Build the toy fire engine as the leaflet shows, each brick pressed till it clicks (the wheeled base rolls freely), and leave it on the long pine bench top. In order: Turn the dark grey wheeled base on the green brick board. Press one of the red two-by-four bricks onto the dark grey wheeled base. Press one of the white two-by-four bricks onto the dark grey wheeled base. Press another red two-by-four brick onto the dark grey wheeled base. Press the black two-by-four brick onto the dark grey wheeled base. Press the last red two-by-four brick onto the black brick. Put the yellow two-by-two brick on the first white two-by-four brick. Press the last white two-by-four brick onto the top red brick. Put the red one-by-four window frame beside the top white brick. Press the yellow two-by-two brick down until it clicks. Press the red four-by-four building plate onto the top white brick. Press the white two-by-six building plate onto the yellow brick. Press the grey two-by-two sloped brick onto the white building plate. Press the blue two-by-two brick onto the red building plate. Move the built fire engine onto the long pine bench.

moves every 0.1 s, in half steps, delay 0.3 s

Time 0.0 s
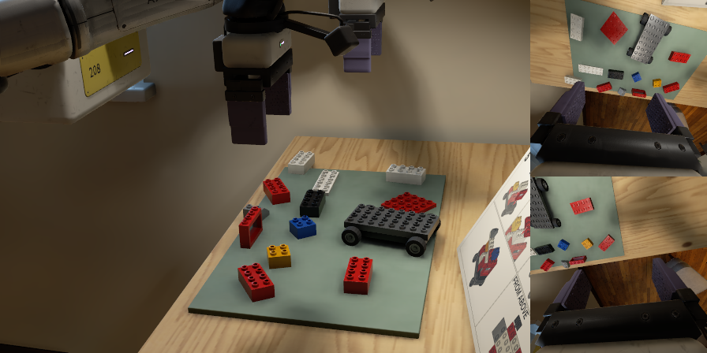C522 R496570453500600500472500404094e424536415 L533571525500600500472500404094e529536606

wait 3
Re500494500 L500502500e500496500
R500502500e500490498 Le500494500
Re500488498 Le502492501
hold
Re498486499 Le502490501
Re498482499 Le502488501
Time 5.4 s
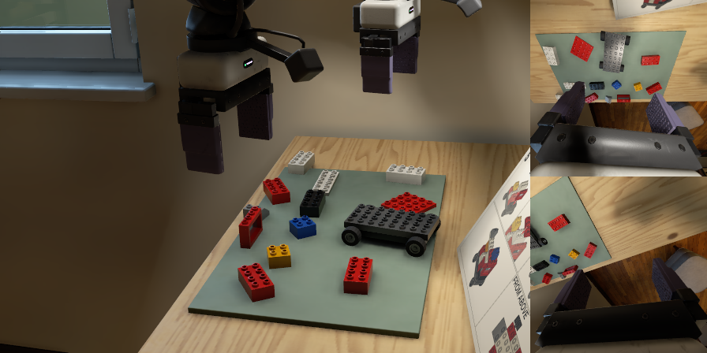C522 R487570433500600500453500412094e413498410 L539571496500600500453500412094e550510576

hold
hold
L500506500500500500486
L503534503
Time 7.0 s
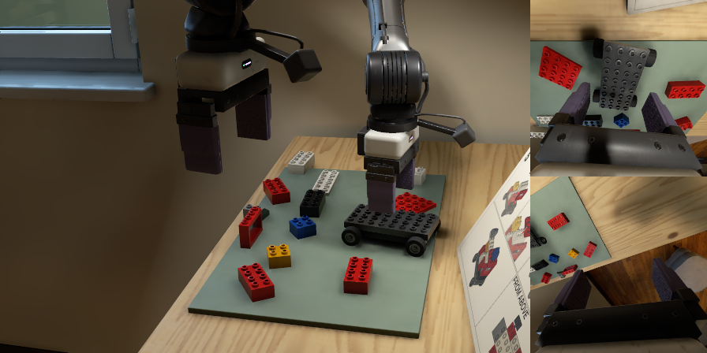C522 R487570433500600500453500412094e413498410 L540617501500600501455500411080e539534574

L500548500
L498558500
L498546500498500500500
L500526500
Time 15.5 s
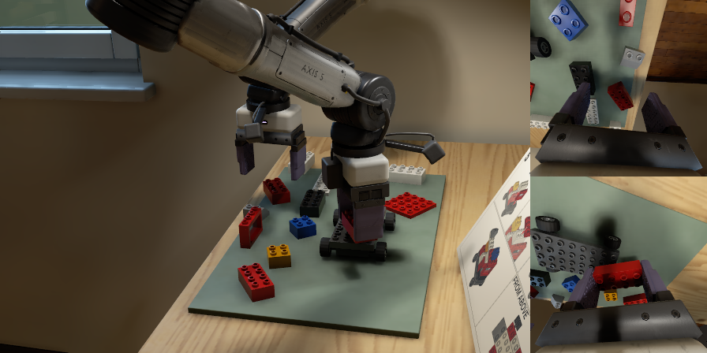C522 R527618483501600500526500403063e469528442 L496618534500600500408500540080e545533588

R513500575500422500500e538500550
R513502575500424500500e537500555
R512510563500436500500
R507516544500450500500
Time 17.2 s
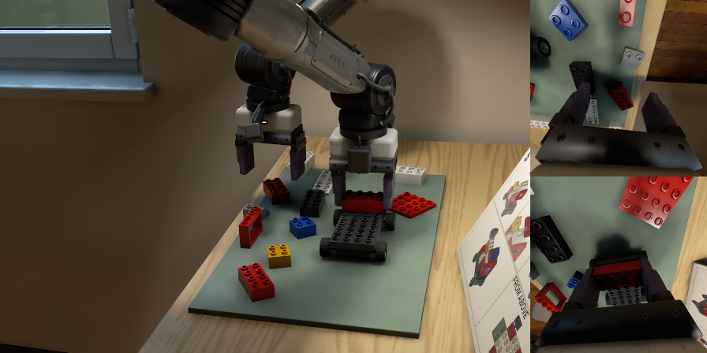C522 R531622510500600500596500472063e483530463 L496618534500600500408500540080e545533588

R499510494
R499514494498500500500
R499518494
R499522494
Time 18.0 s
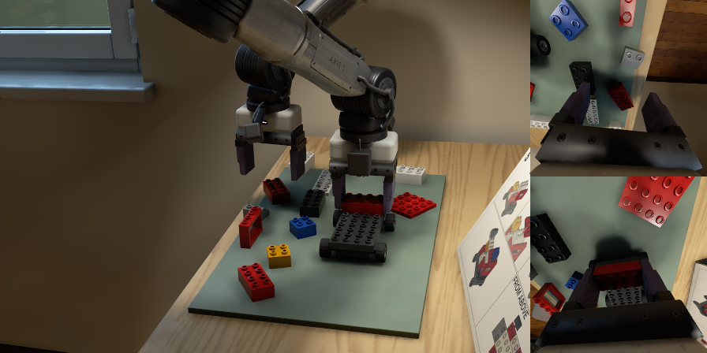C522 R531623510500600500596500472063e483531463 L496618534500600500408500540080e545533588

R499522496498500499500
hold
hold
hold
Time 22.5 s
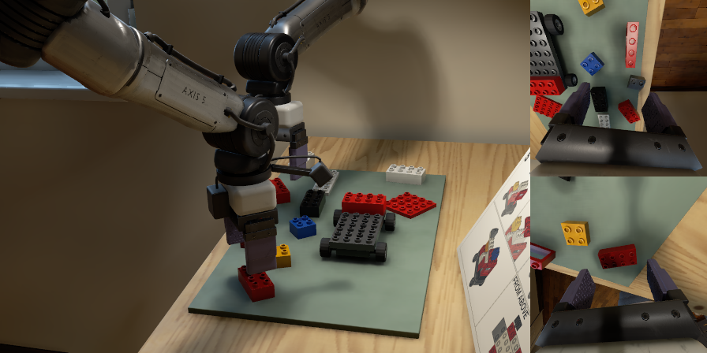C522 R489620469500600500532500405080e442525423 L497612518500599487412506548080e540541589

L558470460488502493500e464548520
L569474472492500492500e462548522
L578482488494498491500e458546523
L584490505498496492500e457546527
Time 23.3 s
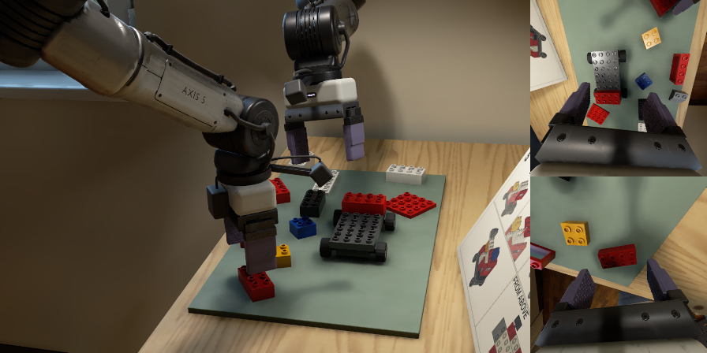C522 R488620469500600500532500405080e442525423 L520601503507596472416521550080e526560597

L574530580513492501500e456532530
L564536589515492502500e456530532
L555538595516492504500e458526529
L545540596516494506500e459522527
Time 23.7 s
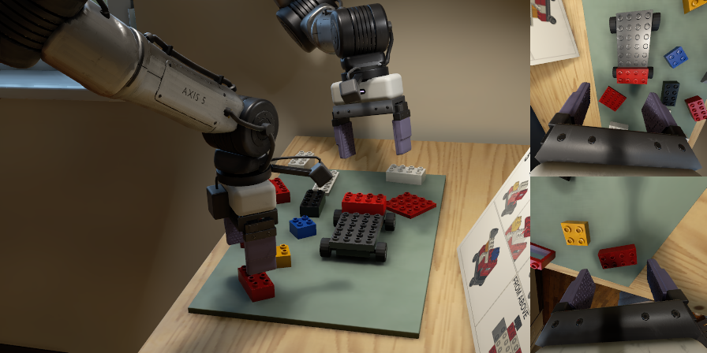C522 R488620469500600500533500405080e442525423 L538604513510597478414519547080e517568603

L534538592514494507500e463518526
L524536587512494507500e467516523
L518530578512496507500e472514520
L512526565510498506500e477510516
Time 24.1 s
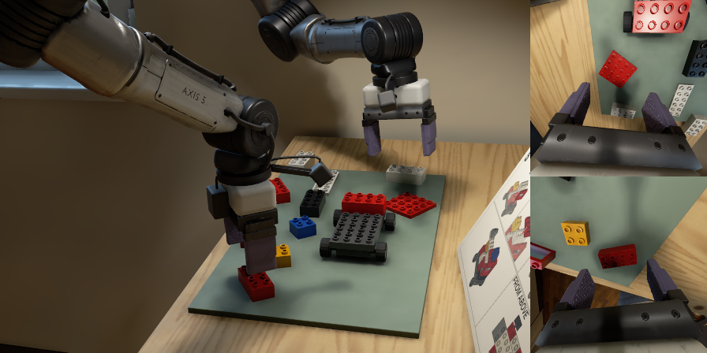C522 R488620469500600500532500405080e442525423 L550611533507599489411511544080e508574609

L509520551507498504500e483508513
L503514536507498504500e488504509
L501508520e495502503
hold
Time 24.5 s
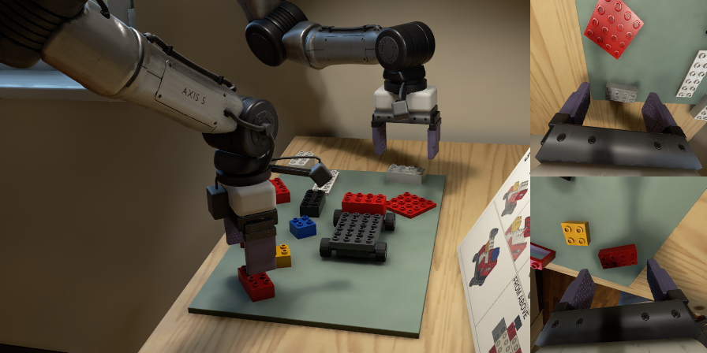C522 R488620469500600500533500405080e442525423 L554618549502600497409503542080e502577614

L500500502
hold
hold
L500524500
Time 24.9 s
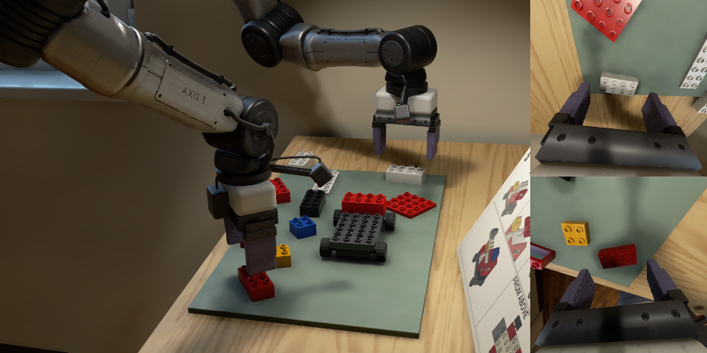C522 R488620469500600500533500405080e442525423 L555620554500600500409500542080e500577615

L500548498
L498556499
L500546500
L500526500
L500508500
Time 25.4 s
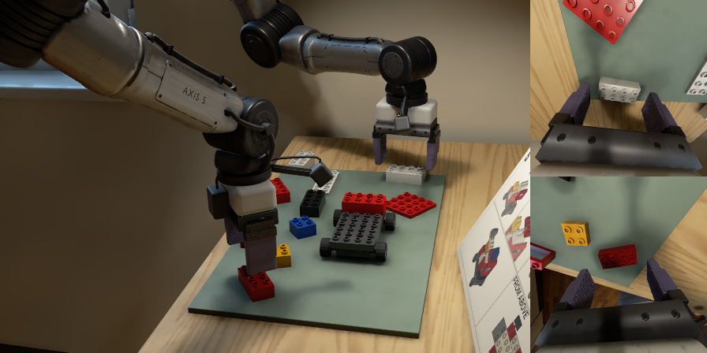C522 R488620469500600500533500405080e442525423 L555626554500600500409500542080e500577615

hold
L500500500500500500470
hold
hold
hold
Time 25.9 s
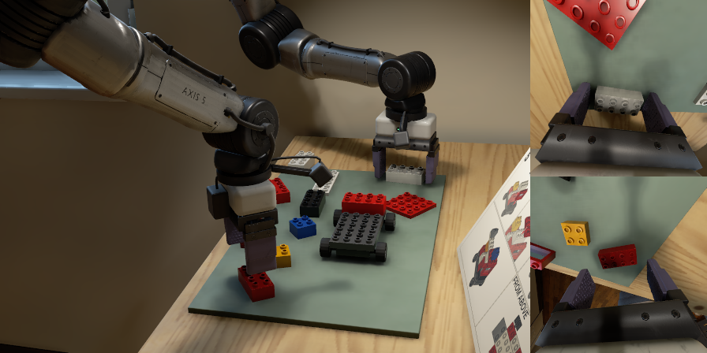C522 R488620469500600500533500405080e442525423 L555631554500600500409500542080e499578614

hold
hold
hold
hold
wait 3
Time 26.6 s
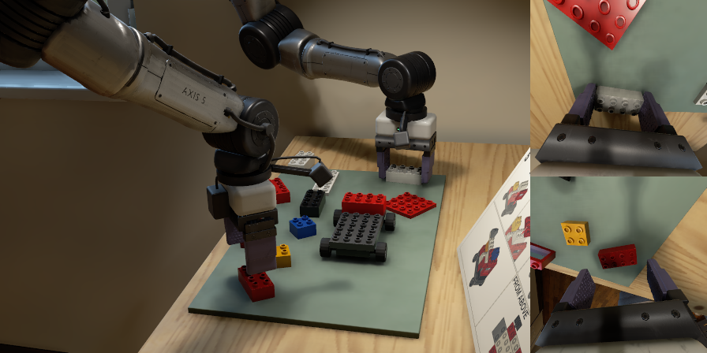C522 R488620469500600500533500405080e442525423 L555631554500600500409500542063e499578614

hold
L499468496
L495436489
L481424457500496500500
L464436423500492500500
L448462394500492500500e484508421
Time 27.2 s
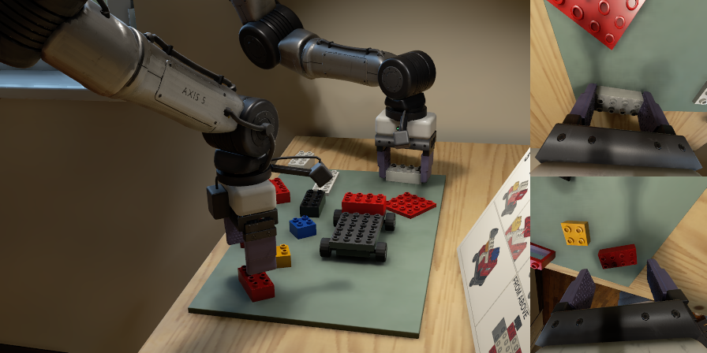C522 R488620469500600500533500405080e442525423 L555629554500600500409500542062e499578614

L444484384500492500500e479506408
L443498382500492500500
L445500382500490500500
L445500382500490500500
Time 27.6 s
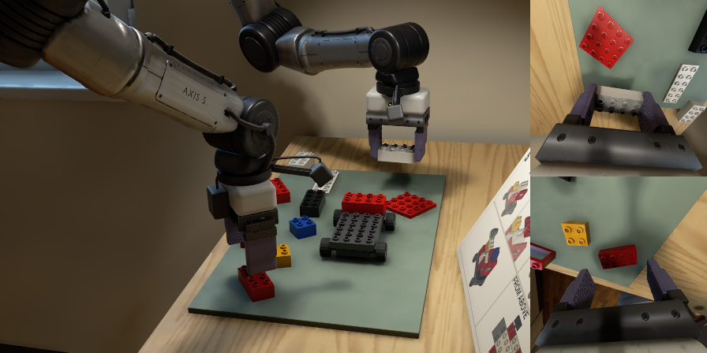C522 R488620469500600500532500405080e442525423 L548616540500600500407500538062e499578605

L444498386498492500500
L453498405498494500500
L466500430500496500500
L485500465
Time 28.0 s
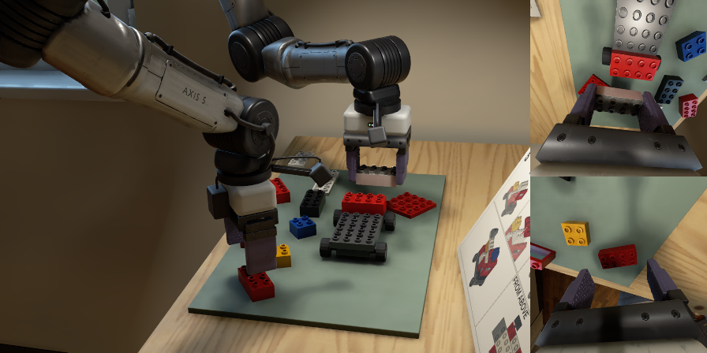C522 R489620469500600500533500405080e442525423 L536616516500600501405500531062e494577585

hold
hold
L500500502
L500502500
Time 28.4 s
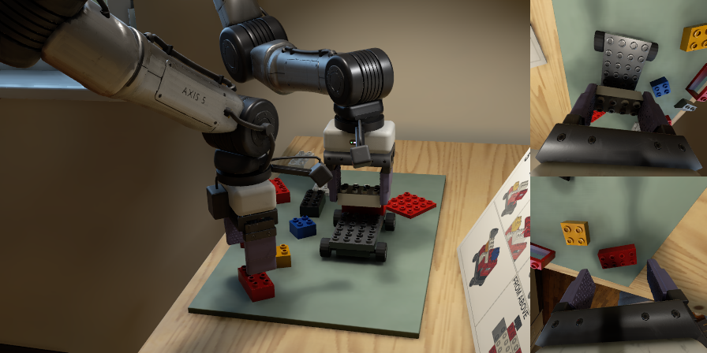C522 R488620469500600500533500405080e442525423 L528616500500600500404500528062e491574573

L500510502500498500500
L500518506
L500524506
L500524502
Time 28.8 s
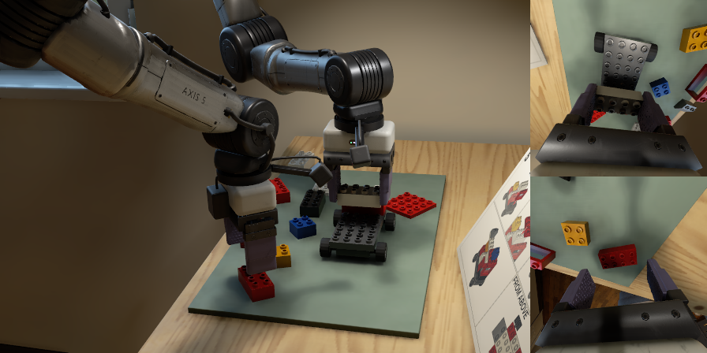C522 R488620469500600500533500405080e442525423 L529616500500600500404500528062e491574573

L500518500
L500510502
L501508504
L500508502
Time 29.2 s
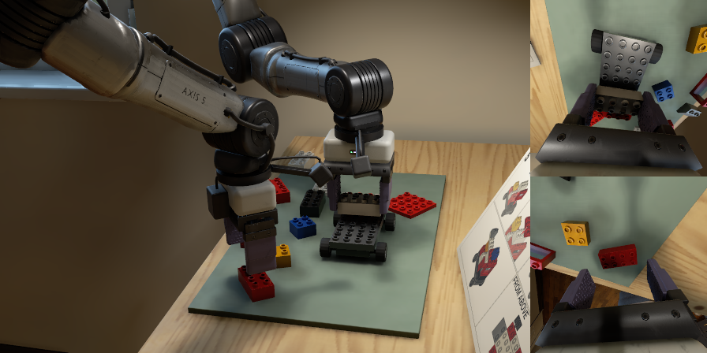C522 R488620469500600500533500405080e442525423 L529620501500600500404500527062e491575574

hold
hold
hold
hold
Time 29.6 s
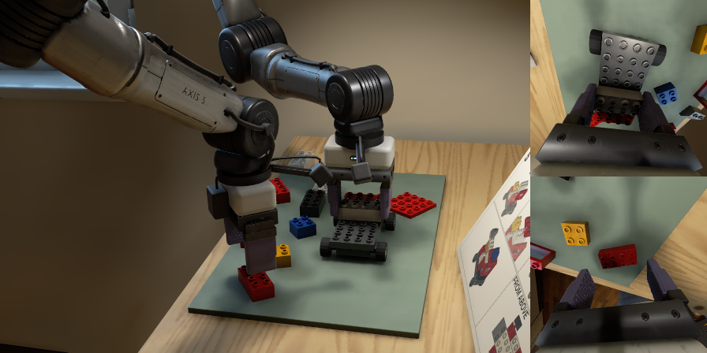C522 R488620469500600500533500405080e442525423 L529622502500600500404500527062e491575574

R500526500 L500506502
R500550500 L501510504
R498556500 L501514506
R500546502500500500470 L501518506
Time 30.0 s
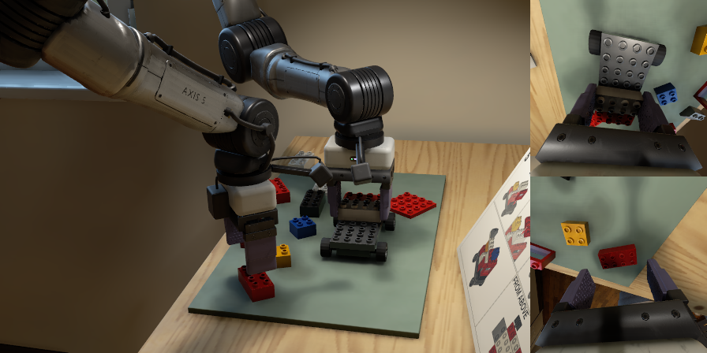C522 R488620469500600500533500405080e442525423 L529622501500600500404500527062e491575574

R500526498 L501524506502500500500
R500510500 L502526508
L502522508
hold
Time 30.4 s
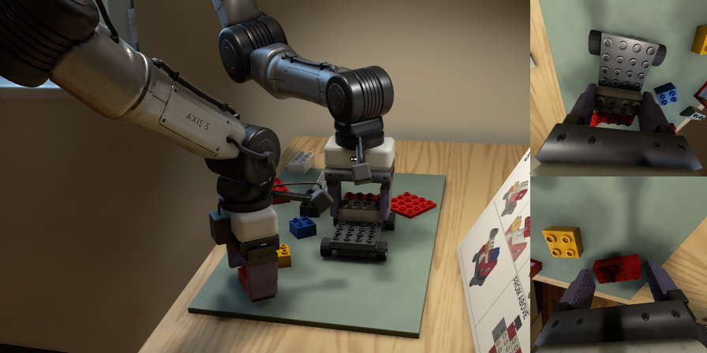C522 R488630469500600500532500405080e443531426 L529623501500600500404500527062e491575574

hold
hold
hold
hold
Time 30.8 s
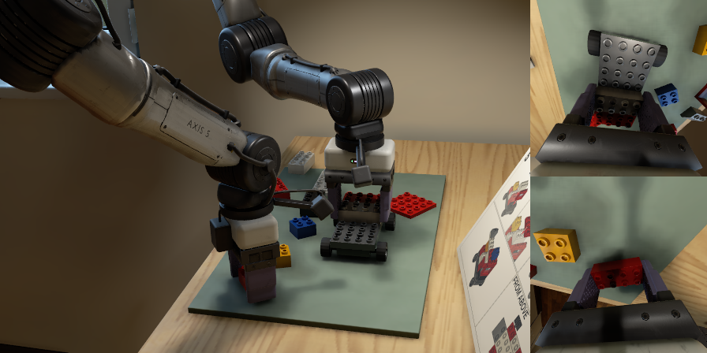C522 R488632469500600500532500405063e443532427 L529623502500600500404500527062e491575574

L501512504500500498500
L500504500500500498514
L500502498
R500498500
hold
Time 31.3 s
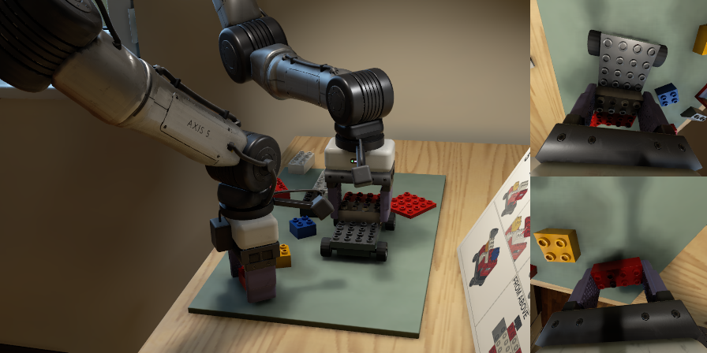C522 R488632469500600500532500405063e443532426 L529623502500600500404500527062e491575574

hold
hold
L500500500498500500500
hold
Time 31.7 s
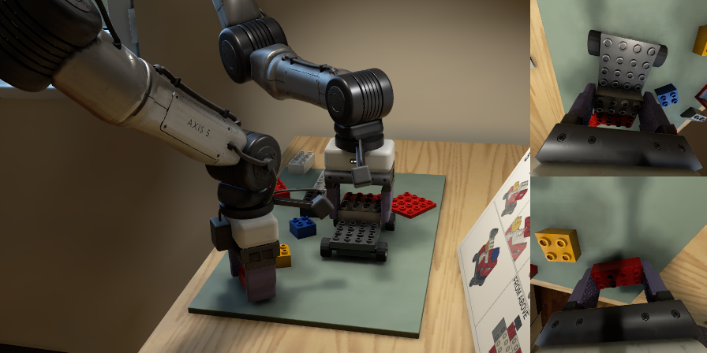C522 R488631469500600500532500405063e443532426 L529623501500600500404500527070e491575574

R500496502
R505476503500498500500
R514456507500492500500 L500494500
R546456527500468500500e548468509 L503472503
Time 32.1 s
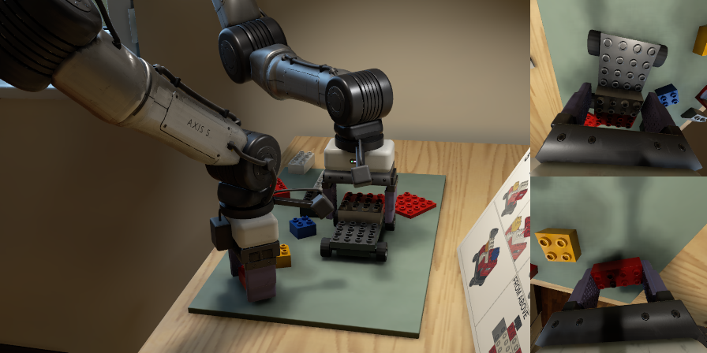C522 R488631469500600500532500405063e443532426 L529623502500600500404500527076e491575574

R577466551500442500500 L510450514500500500503
R601474565500428500500 L534454553
R604476568500424500500 L554474591502502500500
R604476568500424500500 L564492614e523514581
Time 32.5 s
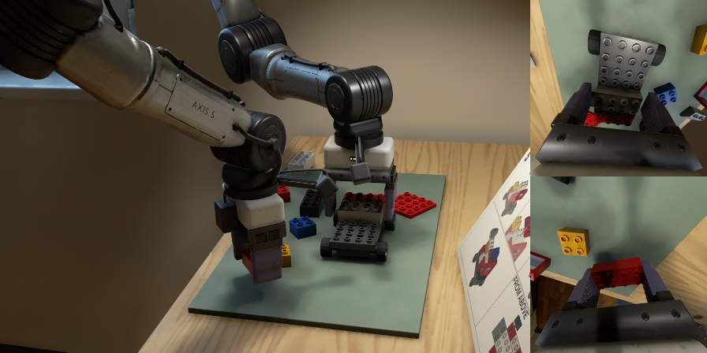C522 R492624471500600500541500409063e447527426 L528621502500600499404500528076e491575575

R599476564500428500500 L567498615500502500500e521510581
R581482550500442500500 L566502613500502500500
R554488536500458500500 L565504609500502500500
R525494518500478500500 L552514590500502502500
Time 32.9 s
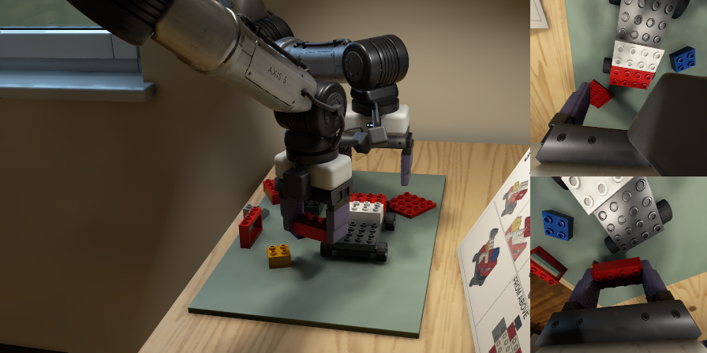C522 R514619485500600500582500443063e467524438 L538614517501600500404501528079e495577586

R510498506500492498500 L535522563
L518516530500502500500
L507506511
hold
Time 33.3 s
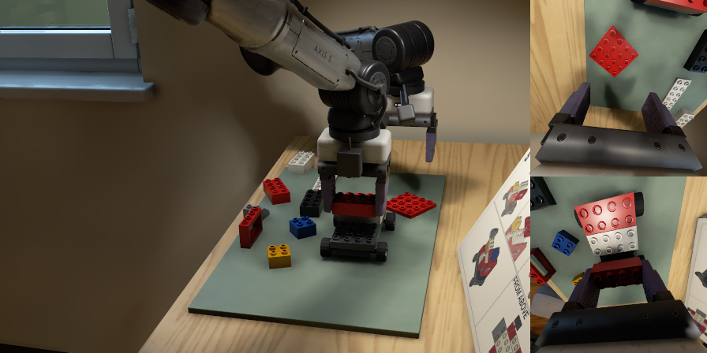C522 R526616493500600500596500472063e477523448 L551615540500600500405500530079e500578602

hold
R498510500
R500520502
R501524504
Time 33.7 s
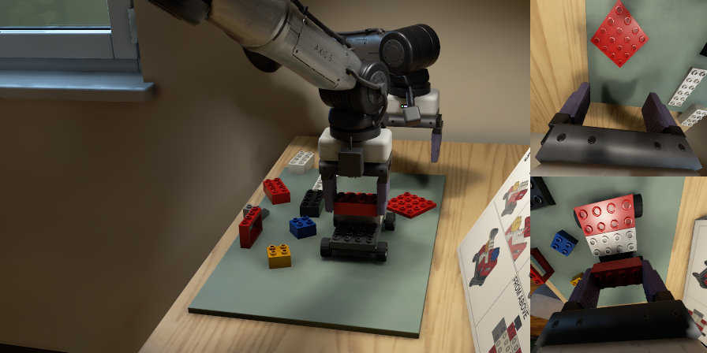C522 R526616493500600500596500473063e477523448 L554618544500600500405500531079e501577606

R501522504
R500518502
R500512502
R500508502
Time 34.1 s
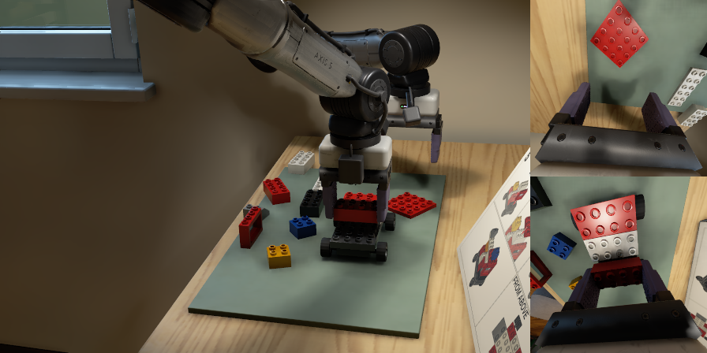C522 R526619493500600500596500472063e477525449 L554618544500600500405500531079e501577606

R500508500
hold
hold
hold
